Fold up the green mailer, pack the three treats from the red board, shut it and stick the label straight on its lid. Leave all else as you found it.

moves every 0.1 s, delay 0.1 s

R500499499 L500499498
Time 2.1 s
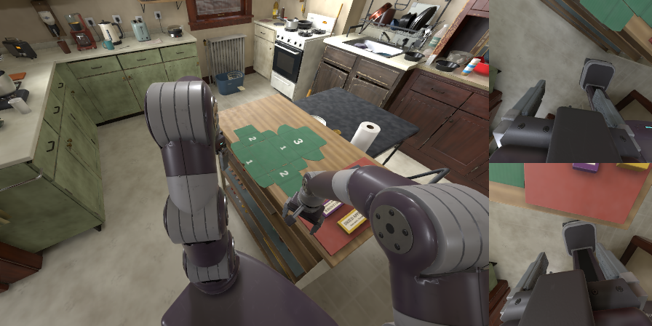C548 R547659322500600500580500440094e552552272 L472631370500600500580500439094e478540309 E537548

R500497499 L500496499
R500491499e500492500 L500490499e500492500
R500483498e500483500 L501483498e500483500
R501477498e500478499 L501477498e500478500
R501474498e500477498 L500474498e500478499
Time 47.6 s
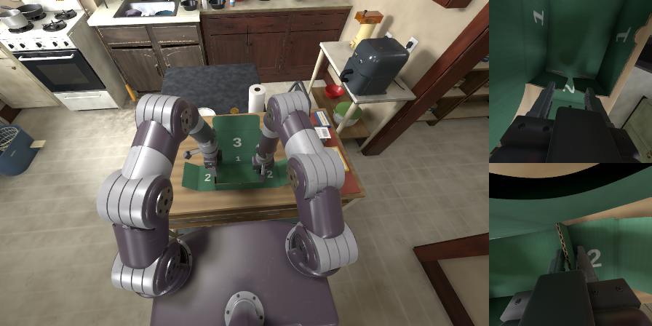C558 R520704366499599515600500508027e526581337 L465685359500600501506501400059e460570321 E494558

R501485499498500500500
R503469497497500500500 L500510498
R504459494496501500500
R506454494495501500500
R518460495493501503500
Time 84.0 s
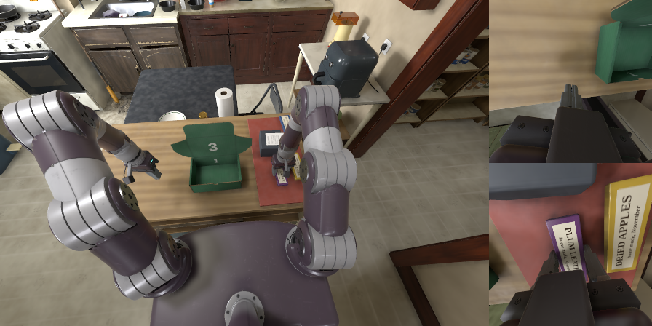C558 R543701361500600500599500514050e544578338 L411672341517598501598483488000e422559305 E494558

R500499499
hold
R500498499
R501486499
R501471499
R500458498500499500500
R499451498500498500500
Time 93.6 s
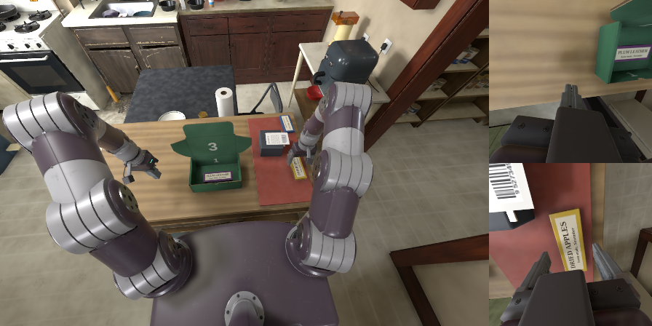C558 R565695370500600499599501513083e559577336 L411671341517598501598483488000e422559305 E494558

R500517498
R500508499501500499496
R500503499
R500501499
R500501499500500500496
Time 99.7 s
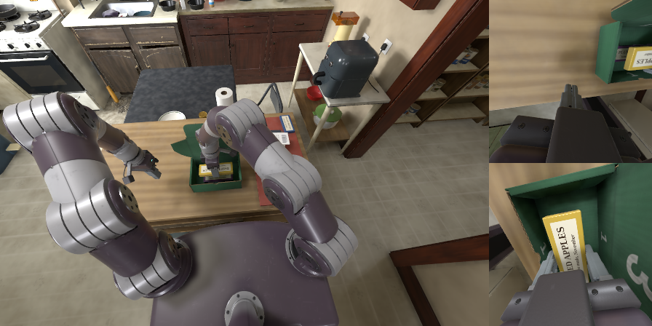C558 R468688356501600499490501599054e498580322 L411671341517598501598483488000e423559305 E494558

R502523499
R501515499
R501509499501500501519
R501504499
R501501499500500500500
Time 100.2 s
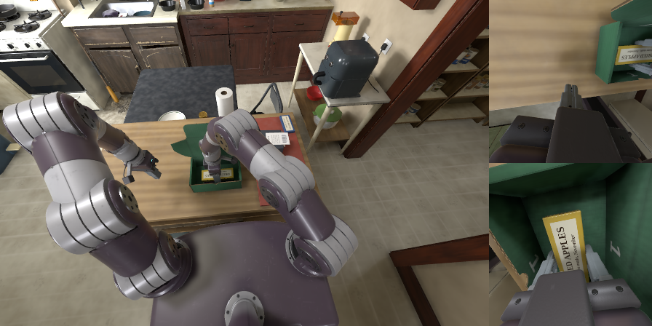C558 R468698356500600500490500599073e496586324 L411671341517598501598483488000e423559305 E494558

hold
hold
hold
R501483499
R502466499
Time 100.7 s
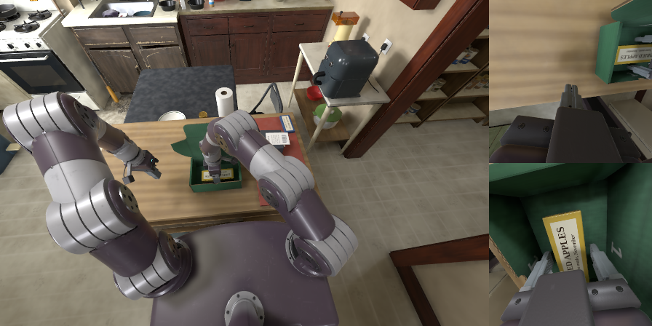C558 R468696356500600500490500599073e497584323 L411671341517598501598483488000e423559305 E494558

R506456498500501501500
R512454498500502502500
R527465497501504506500
R541481495501507510500
R549491495501509511500
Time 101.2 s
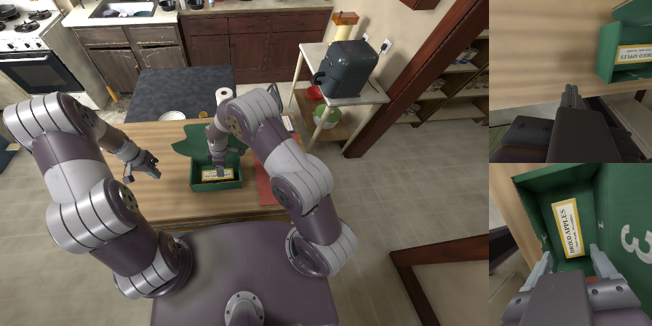C558 R479677355490600502497498600073e509565319 L411671341518598501598483488000e423559305 E494558

R551495495501509511500
R551496494501508512500e540487502
R550496494501508512500
R550497495502509511500
R550497495502509511500
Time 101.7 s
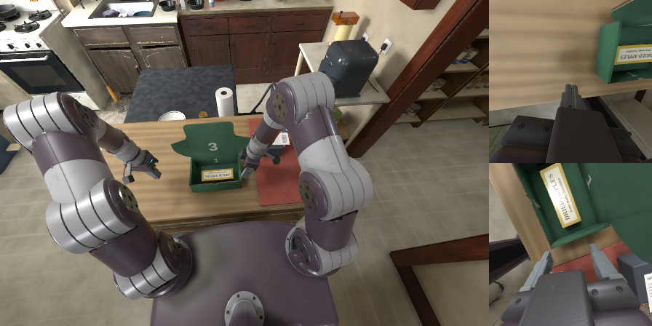C558 R506676353469595508514496599073e532559318 L411671341518598501598483488000e423559305 E494558

R550497495501508511500
R550497495501508512500
R549496496502509512500
R548496499502509511509
R544497511501512509500e536508505 Le500500499
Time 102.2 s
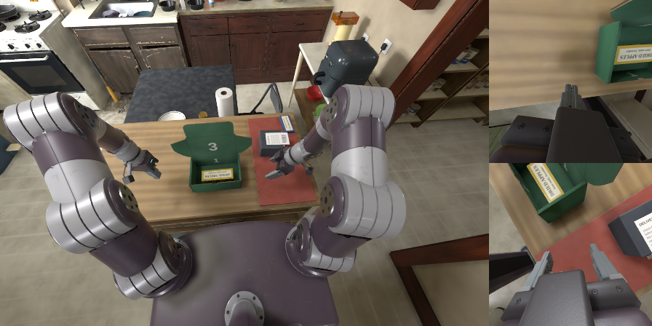C558 R533674351451585518531498595082e555561313 L411671341518598501598483488000e422559305 E494558

R538499527500515507500
R527501541500517504500
R518501550499518501500
R513501553499519500500
R511501554500519500500
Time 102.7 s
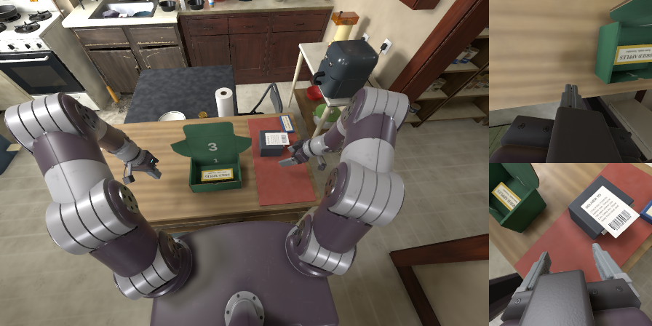C558 R547675373453582533560502580082e563568320 L411671341517598501598483488000e422559305 E494558

R511500554500519500500
R512500554500519501500
R513501554500519501500
R512501554500519501500
R512500555500519501500
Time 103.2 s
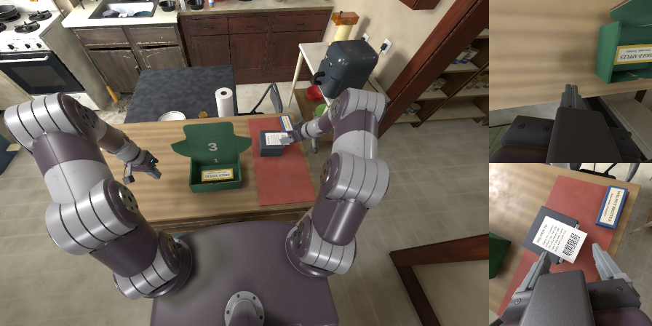C558 R555676402466582546584505554082e562576331 L411671341517598501598483488000e422559305 E494558

R512500555500519501500
R511501554501519501500
R511500552501519501500
R509500543501516500500
R507499532501512500500
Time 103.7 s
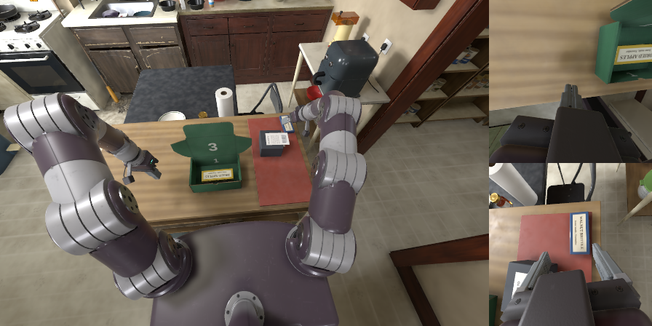C558 R562677429481582554597507523082e561590341 L411671341517598501598483488000e422559304 E494558

R502498518
R499498506501502500500
hold
hold
hold
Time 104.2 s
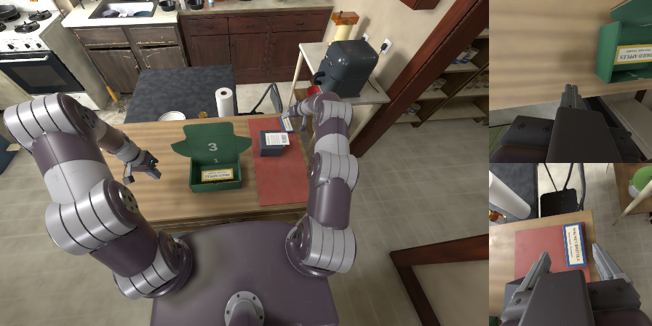C558 R563676434484582556598507518082e560594343 L411671341517598501598483488000e422559304 E494558

hold
R499500499
R498500499
hold
hold
hold
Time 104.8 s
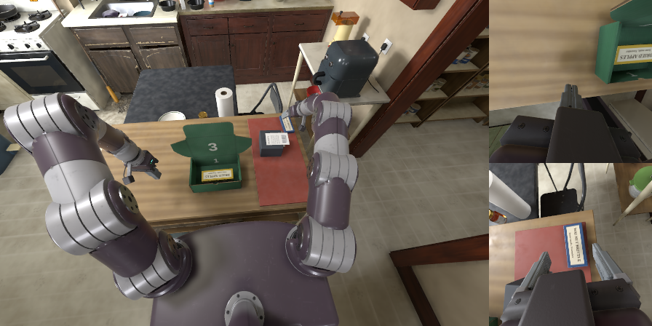C558 R562677434484582556598507518082e560594343 L411671341517598501598483488000e422559304 E494558

R500510498
R501522499
R501530500
R501533499
R501531499
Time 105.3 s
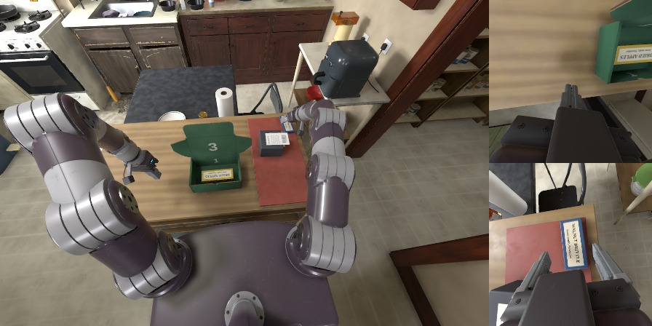C558 R562689434484582555598507518082e560604344 L411671341517598501598483488000e422559304 E494558

R501525499
R500516498
R500508498500500500496
R500503498
R500501499500500500496
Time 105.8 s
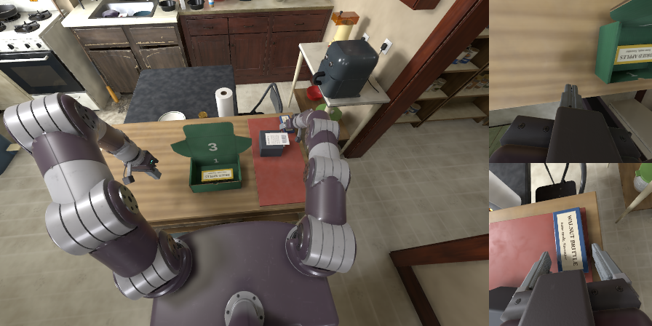C558 R562698434484582555598507518078e560613345 L411671341517598501598483488000e422559304 E494558

R500499499501500500496
R500499498501500500496
R500499498500500500496
R500499499500500500496
R500499499500500500496
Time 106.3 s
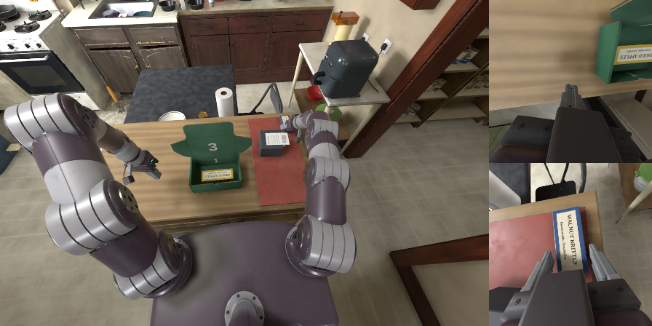C558 R563698434484582556598507518066e560613345 L411671341517598501598483488000e422559304 E494558

R500498498500500500496
R500498498500500500496
R500498499500500500496
R500498499500500500496
R500499498500500500496
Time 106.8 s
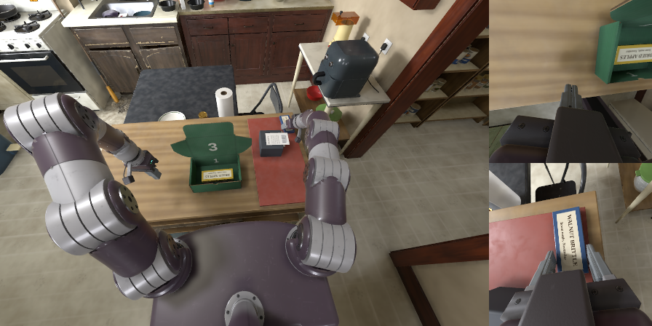C558 R563698434484582555598507518059e560613345 L411671341517598501598483488000e422559304 E494558

R500496498500500500496
R500484498
R500468499501500500496
R500456498
R499452498
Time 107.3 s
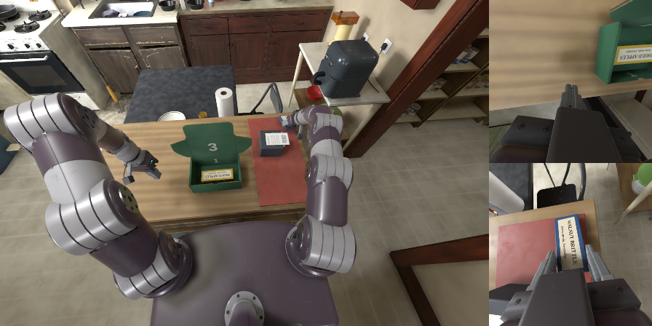C558 R563684434484581556598507518058e560602344 L411671341517598501598483488000e422559304 E494558

R499457498500499500506
R500468498
R501482499
hold
hold
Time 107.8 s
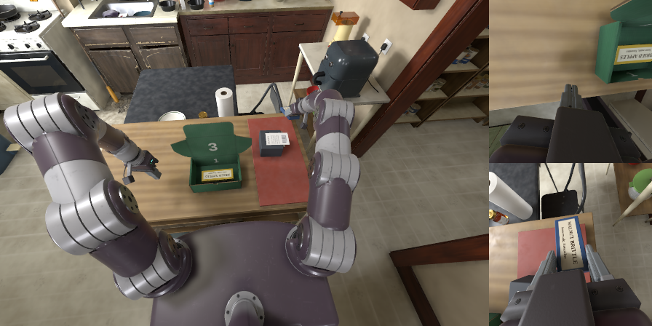C558 R563673434484582556598507519057e560592342 L411671341517598501598483488000e422559304 E494558

hold
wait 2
R500498498
R500497498
hold
hold
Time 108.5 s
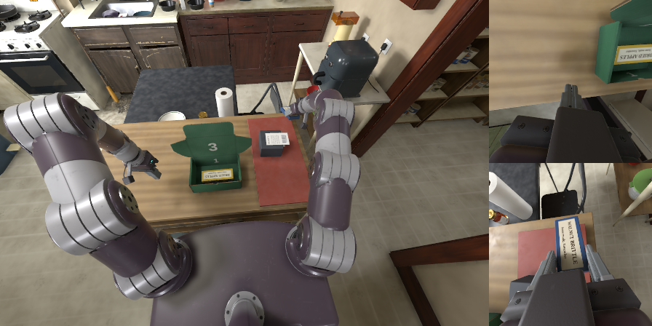C558 R563673434484582556598507518057e560591342 L411671341517598501598483488000e422559304 E494558

hold
R500494490
R501489479500498499500
R501483468501497497500
R501479460501496496500
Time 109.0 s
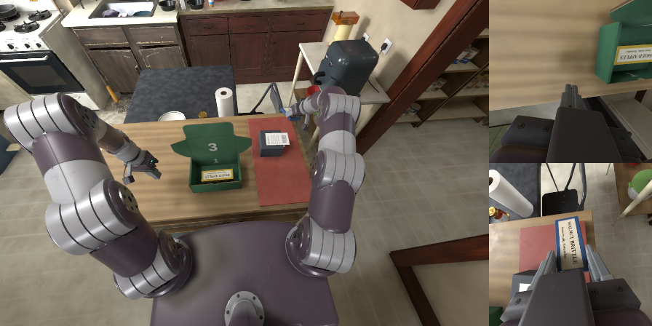C558 R563669426484581556598505521057e560582338 L411671341517598501598483488000e422559304 E494558

R500479455500494497500
R497482454500491498500
R493487454500488498500e502471477 Le500501500
R489491454500484499500
R486495454500482500500
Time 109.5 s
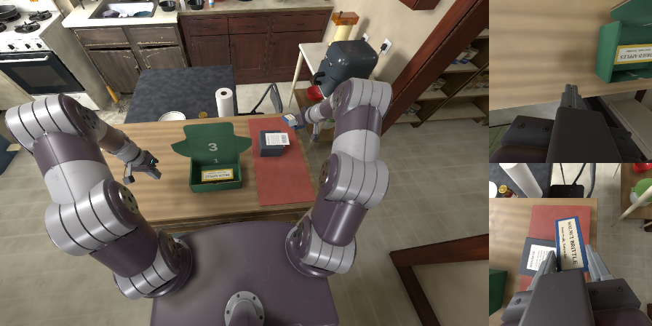C558 R560661403478581553592500539057e560565324 L411672341517598501598483488000e422560304 E494558

R484498453499481500500
R483499453499480500500
R483499454500479500500
R484498454500479501500
R484498454500480501500
